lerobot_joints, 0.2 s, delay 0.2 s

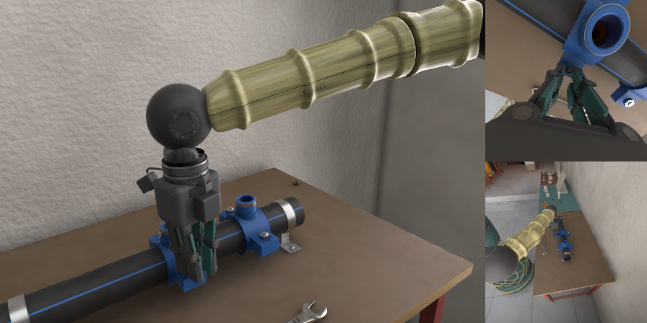R joints 101 27 75 104 97 78 58, 703 12 98, 0 0 -100, 29 -96 0, 16. Torso joints 600. Camera 250 182 453, 80 -46 -37, -51 -86 -4
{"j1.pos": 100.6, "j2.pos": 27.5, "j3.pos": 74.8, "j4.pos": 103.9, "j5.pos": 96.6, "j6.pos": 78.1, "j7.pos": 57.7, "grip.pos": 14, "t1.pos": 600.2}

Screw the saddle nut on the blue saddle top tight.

{"j1.pos": 102.4, "j2.pos": 25.3, "j3.pos": 72.6, "j4.pos": 102.7, "j5.pos": 98.6, "j6.pos": 76.3, "j7.pos": 105.1, "grip.pos": 8, "t1.pos": 599.8}
